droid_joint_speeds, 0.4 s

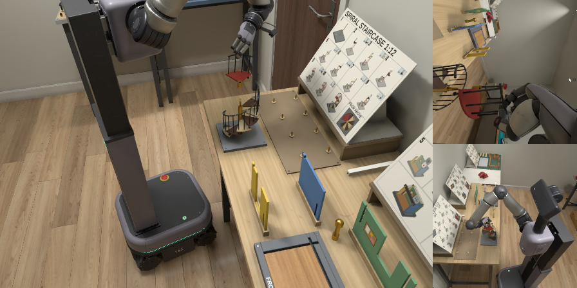R joints 146 16 7 109 143 102 -45, 303 -252 287, -61 9 -79, -48 -83 28, 0, tips 15 31 90, 17 42 92, 5 37 56, -9 35 50. Torso joints 832. Base. Camera -174 -1185 856, 29 69 -67, 90 -43 -5

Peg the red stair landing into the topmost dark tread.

[-0.20, 0.00, 0.01, -0.01, -0.03, -0.14, 0.09, 1.00, 0.000, 0.000, 0.000, 0.000, 0.000, 0.000, 0.000, 0.000, 0.000, 0.000, 0.000, 0.000, 0.000, 0.000, 0.000, 0.000]
